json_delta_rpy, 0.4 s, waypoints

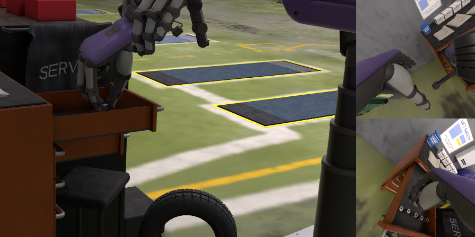R 678 -375 253, -11 -20 -97, 97 -23 -6, 2, tips 26 68 217, 42 99 220, 11 92 217, -17 71 108, -37 70 98. L 651 -123 463, 0 0 -100, -100 0 0, 168, tips 26 18 216, 37 -182 218, 7 -183 219, -22 -184 213, -49 -181 180. Camera 1555 998 693, -62 -74 -28, -78 63 5

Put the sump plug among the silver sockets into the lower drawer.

{"right": {"position": {"x": -0.2, "y": 0.7, "z": 10.0}, "rotation": {"roll": 0.0, "pitch": 0.4, "yaw": 0.0}, "grip": 0.00, "thumb": {"thumb_x": 1.5, "thumb_y": 6.2, "thumb_z": -1.7}, "index": {"index_x": -1.4, "index_y": -6.3, "index_z": -2.1}, "middle": {"middle_x": 0.0, "middle_y": -0.2, "middle_z": 0.0}, "ring": {"ring_x": -0.9, "ring_y": 1.4, "ring_z": -6.6}, "little": {"little_x": 0.1, "little_y": 1.5, "little_z": -5.5}}, "left": {"position": {"x": 0.0, "y": -0.2, "z": -0.4}}}
